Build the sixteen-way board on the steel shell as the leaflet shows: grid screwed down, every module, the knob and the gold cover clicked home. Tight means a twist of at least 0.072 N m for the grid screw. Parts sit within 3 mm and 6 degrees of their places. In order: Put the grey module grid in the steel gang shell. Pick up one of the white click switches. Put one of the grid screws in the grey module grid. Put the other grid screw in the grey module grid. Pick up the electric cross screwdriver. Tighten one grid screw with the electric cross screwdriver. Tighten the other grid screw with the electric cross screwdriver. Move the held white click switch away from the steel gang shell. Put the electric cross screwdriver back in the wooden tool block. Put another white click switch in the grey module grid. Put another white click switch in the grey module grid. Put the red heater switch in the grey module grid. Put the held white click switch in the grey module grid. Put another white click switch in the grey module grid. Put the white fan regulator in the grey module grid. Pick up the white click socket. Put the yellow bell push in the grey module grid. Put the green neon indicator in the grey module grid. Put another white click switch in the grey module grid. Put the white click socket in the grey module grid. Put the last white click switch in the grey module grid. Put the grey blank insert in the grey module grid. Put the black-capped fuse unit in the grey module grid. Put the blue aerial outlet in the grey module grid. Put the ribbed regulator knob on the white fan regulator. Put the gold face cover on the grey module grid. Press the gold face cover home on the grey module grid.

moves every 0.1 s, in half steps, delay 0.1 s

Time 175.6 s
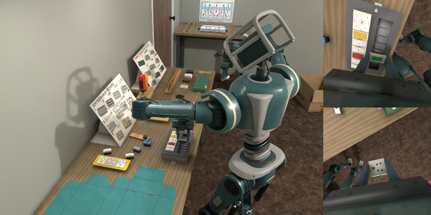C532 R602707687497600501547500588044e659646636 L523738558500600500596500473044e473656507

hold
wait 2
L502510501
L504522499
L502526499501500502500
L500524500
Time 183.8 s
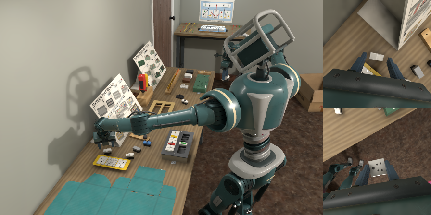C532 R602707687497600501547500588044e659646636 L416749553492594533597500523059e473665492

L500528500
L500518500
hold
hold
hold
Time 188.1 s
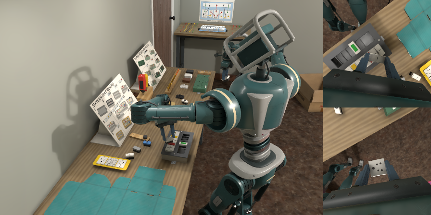C532 R602707687497600501547500588044e659646636 L504733552512594468407500464043e473656501

L558514501500564500500
L554512502500560500500
L546510501501550498500
L537508501501540498500
L525504501500526500500
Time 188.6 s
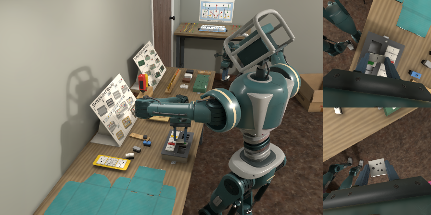C532 R602707687497600501547500588044e659645636 L520737552494594466402501520043e476660517

L514502502500514500500
L504502501500506500500
hold
L500500500
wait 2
L500510500502500501500
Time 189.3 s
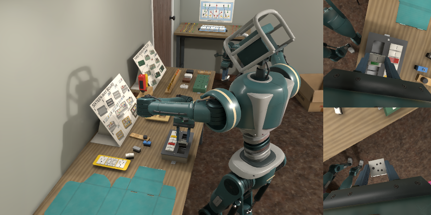C532 R602707687497600501547500588044e659645636 L522737553491594467404500527043e477660519

L501522498
L501528498
L500524500
L500516500
L500510500
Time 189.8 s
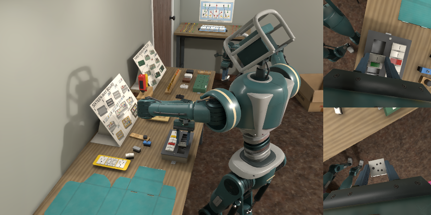C532 R602707687497600501547500588044e659645636 L522742552491594467404500527043e477663520

hold
hold
hold
L502512501
L502526501e505508510
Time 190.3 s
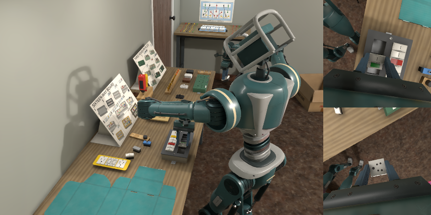C532 R602707687497600501547500588044e659645636 L522744552491594467404500527043e478664520

L501532498
L499532496
L499532496
L499530496
L501516498
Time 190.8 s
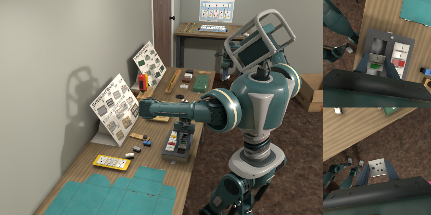C532 R602707686497600501547500588044e659645636 L522746552490594467404499527043e478664521

L502504501
L502500501
hold
hold
hold
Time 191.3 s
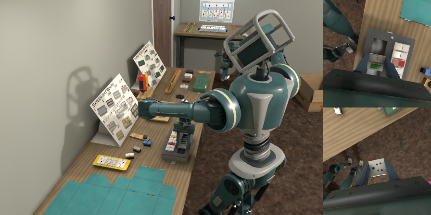C532 R602707687497600501547500588044e659646636 L522746552490594467404499527043e478664521

hold
L502498501
L502496501
hold
hold
hold
L500500500500500500500
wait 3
L500500500500500500510
L500500500500500500509
hold
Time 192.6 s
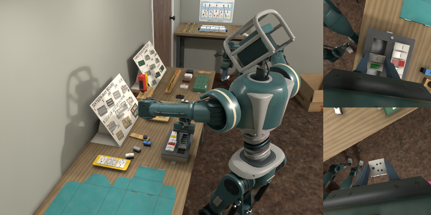C532 R602707687497600501547500588044e659645636 L522746552490594467404499527046e478664521

hold
L500494500
L502478501
L499462502502498499500
L491450502502494499500
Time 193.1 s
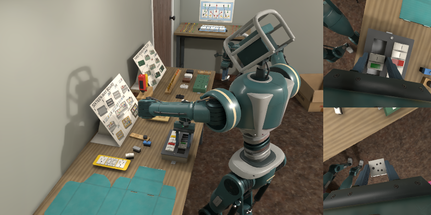C532 R602707687497600501547500588044e659645636 L522743553490594467404499527052e477662520

R498498499 L475444501504486499500
L453442504509470498500
L429444508513456500500
L411448513516446501500
L402450514518440501500
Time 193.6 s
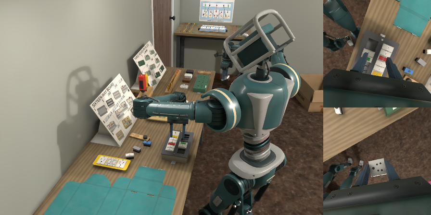C532 R602707687497600501547500588044e659645637 L512729554497596473400499506052e474655508

L395448514520438504500
L393448514519438506500
L398450513519442508500
L407454511516446509500
L424464508512456508500
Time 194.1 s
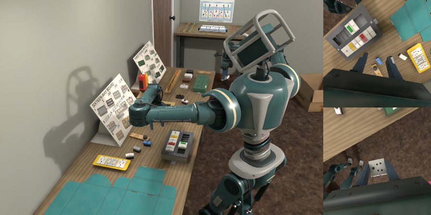C532 R602707687497600501547500588044e659645637 L484716557504600491412499452052e472650488

L443474508508468507500
L463482505505480504500
L480490502503490503500
hold
hold
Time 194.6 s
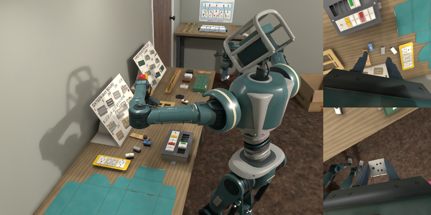C532 R602707687497600501547500588044e659645637 L470709559501600500429500430052e473649484

hold
L500500500 B500499503
B501498509
B502496517
B502494525
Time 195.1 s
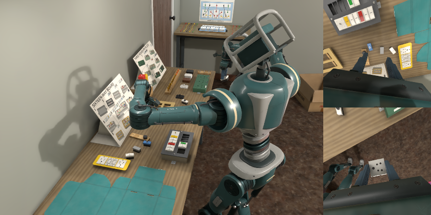C532 R599707687497600501546500589044e658645637 L470709557500600500430500429052e474649483

B503491533
B504490541
B505488547
B505487554
B506485560
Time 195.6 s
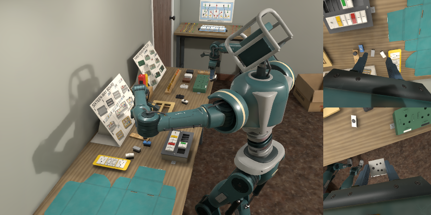C532 R574707690497600501530500595044e640645651 L469709540500600500442500418052e485649467

B506484565
B507483570
B508482574
B508481578
B508480580
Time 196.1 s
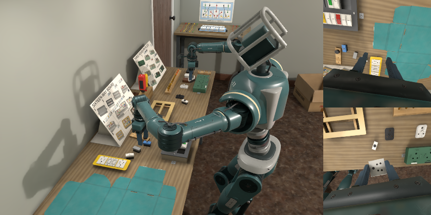C532 R535707685497600500504500600044e608645664 L472709513500600500466500406052e507649446

B509480583
B509479583
B509479585
B509479584
B509480584
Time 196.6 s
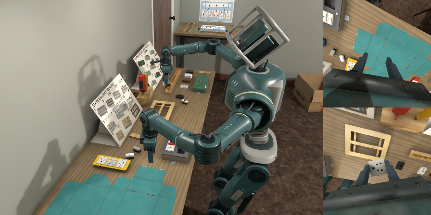C532 R492707666497600499473500596044e568645669 L485709483500600500497500400052e539649430

B508480581
B508481580
B508482576
B508482573
B507483568
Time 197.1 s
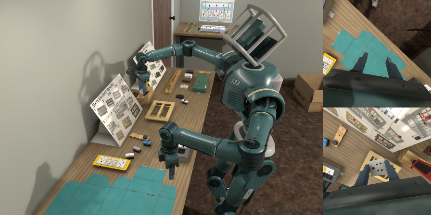C532 R461707640498600498449500586044e537645664 L503709462500600500523500403052e566649425

B506484563
B505486557
B505488552
B504489545
B504491537
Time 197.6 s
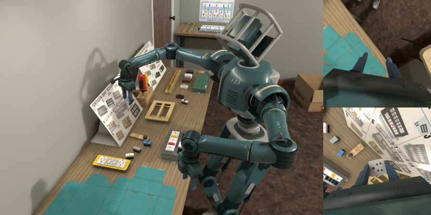C532 R442707613498600498431500573044e509645653 L522709449500600500544500410052e592649427

B503492530
B502494523
B501496515
hold
hold
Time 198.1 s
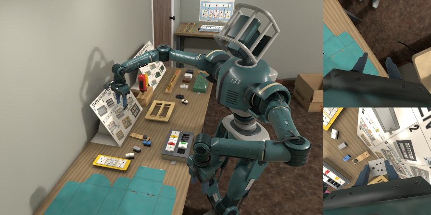C532 R436707601498600498425500566044e498645646 L530709445500600500552500414052e604649430

hold
hold
R521504500498482501500
R542510500494462500500
R561514500492448500500
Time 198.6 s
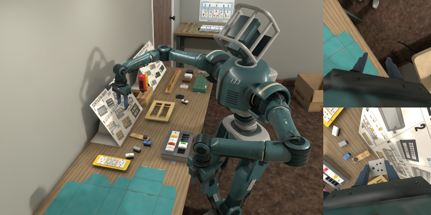C532 R440708602498600495417501556044e500646650 L530709445501600500552500414052e604649430

R571518499490440499500
R578520498487434500500
R578518498487432500500
R580518499489432501500
R580518499490432499500
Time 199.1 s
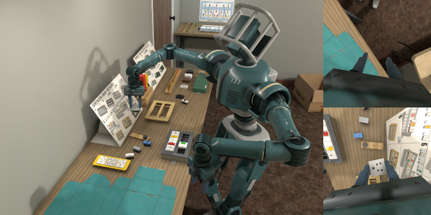C532 R460713601502599486400502499044e509649664 L530709445501600500552500414052e604649430

R576520496490432499500
R576520492489432497500
R573520480491434495500e508502507
R569520471492434493500e492500493
R570522463492432491500e481504482
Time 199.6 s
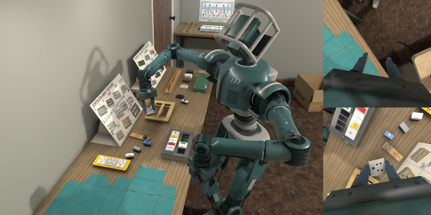C532 R480718597515597482420501440044e513651668 L530709445500600500552500414052e604648430

R569522460495432490500e473508471
R567520460495434490500e471510466
R567522460495432490500e467510459
R564522461495432490500e465512452
R564522461495434488500e463508449
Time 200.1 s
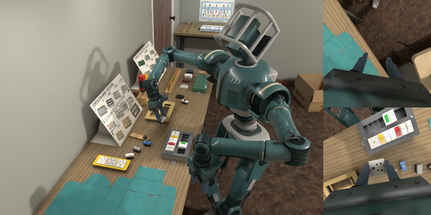C532 R498724586532594493471502404044e505654659 L530709445500600500552500414052e604649430

R563522458497434489500
R555520456497434491500
R547518449498432491500
R536518444503434490500
R529518440507434492500
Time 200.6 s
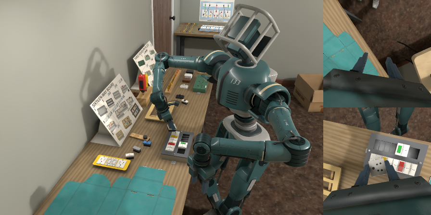C532 R511729576539591512527501404044e497657643 L530709445500600500552500414052e604649430

R524518436507434492500
R522516436506434494500
R522516436506434494500e498510368
R519516437506434494500
R517516438506438494500
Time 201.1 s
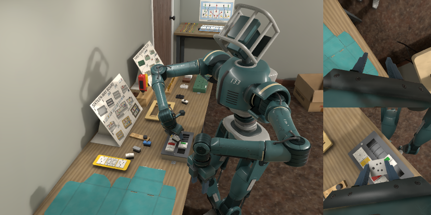C532 R517734557527586542582502442044e491662603 L530709445500600500552500414052e604649430

R514514448504448493500
R510510459504460495500
R508506473503474497500
R505504485501484498500
hold
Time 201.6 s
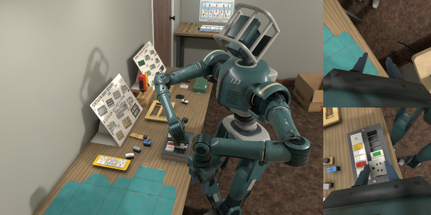C532 R520737547515584552596500473044e496664587 L530709445501600500552500414052e604649430

R499500498
R500500500500500500500
hold
hold
R502502492
R503508489500498500500
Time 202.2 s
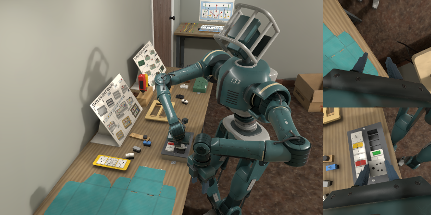C532 R520737547515584552596500473044e496665586 L530709445500600500552500414052e604649430

R505516491
R502522499499498502500
R500520500
R498514499
R498508499
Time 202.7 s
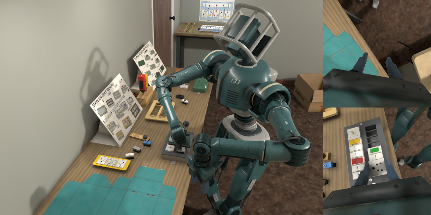C532 R520741545513584552597500475044e497667584 L530709445501600500552500414052e604649430

hold
R500500500
hold
R500502500
R500512500
R500524500
R501530504
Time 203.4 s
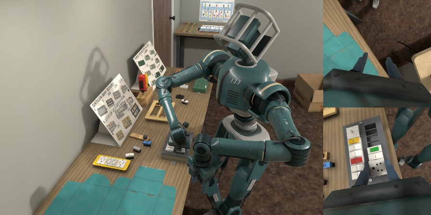C532 R520744545513584552597500475044e498669584 L530709445500600500552500414052e604649430

R502528507
R502530507
R502528507
R501516504
R500504500
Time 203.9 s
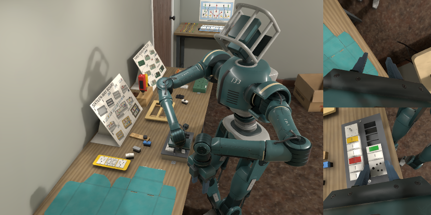C532 R520745545513584553597501475044e498669583 L530709445500600500552500414052e604649430

R500500500
hold
hold
hold
hold
R500498500
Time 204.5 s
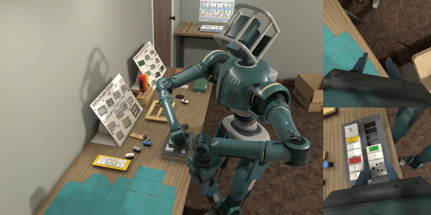C532 R520745545513584553597501475044e498669583 L530709445500600500552500414052e604649430

R500496500
hold
hold
hold
R500500500
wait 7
R500500500500500500510
R500500500500500500509
hold
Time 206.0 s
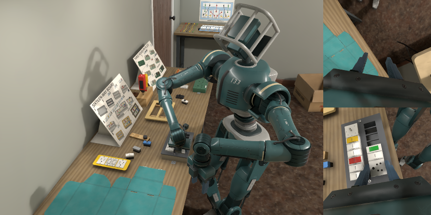C532 R520744545513584553597501475052e498669583 L530709445501600500552500414052e604649430

hold
R500496500
R500482500
R498468499500502500500
R496456499500506500500
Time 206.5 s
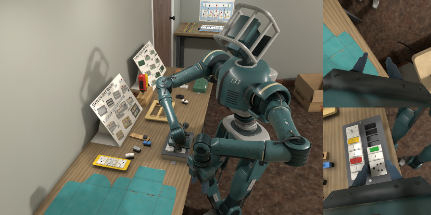C532 R520741545513584553597501474053e497667584 L530709445501600500552500414052e604649430

R492454500498512499507
R479462500498526501500
R468478501498542501500
R457490497498554501500
R451498498497562503500
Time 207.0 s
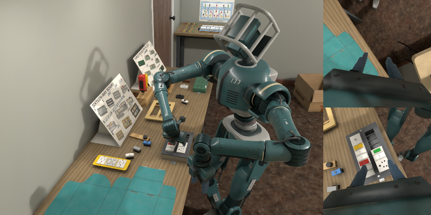C532 R515733545525585546588501452060e495663590 L530709445500600500552500414052e604649430

R449502497496564505500
R447502496494564505500
R445500496494564505500
R445500496497564503500
R445502496499564504500
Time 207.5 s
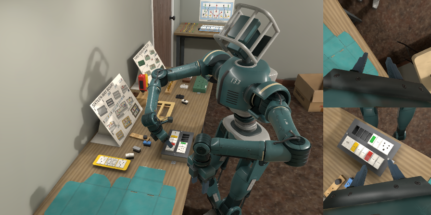C532 R499733544544588520540500409060e492664603 L530709445500600500552500414052e604649430

R443502495500564506500e496492534
R443502495500564506500
R440500497500564506500
R440502497500564506500
R439502496500564506500
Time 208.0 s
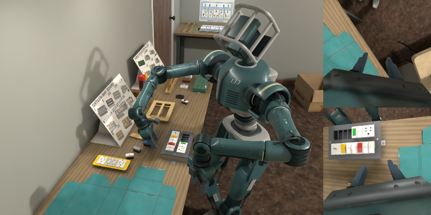C532 R485733543544590496487501401060e491664610 L530709445501600500552500414052e604649430

R439504496500564506500
R438506498500566506500
R440512498503566505500
R439516500505564506500
R440520498505564506500
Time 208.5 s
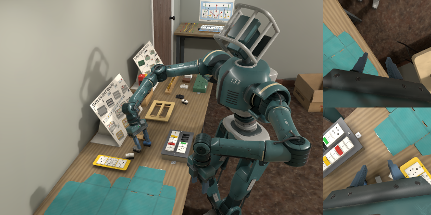C532 R469735543530592474433501426060e491664617 L530709445500600500552500414052e604649430

R441522501503564505500
R443522502503560503500
R447520503503556503500
R458516502503546503500
R466512502503538503500
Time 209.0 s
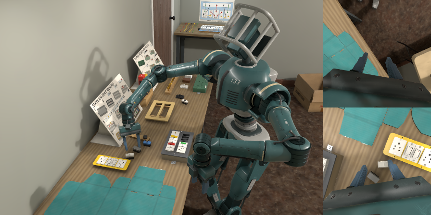C532 R454740543511593466404501472060e492666618 L530709445501600500552500414052e604649430

R479508500501524502500e498492493
R488504498501512502500
hold
R498500499500502500500
hold
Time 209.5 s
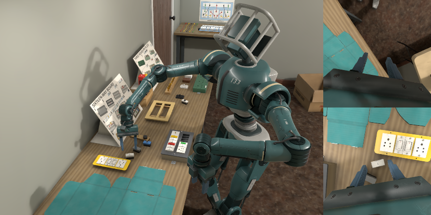C532 R450742543504594466401500488060e491665617 L530709445501600500552500414052e604649430

hold
hold
R502516501500496500500
R502532499500492500500
R501542498
R501538498500496500500
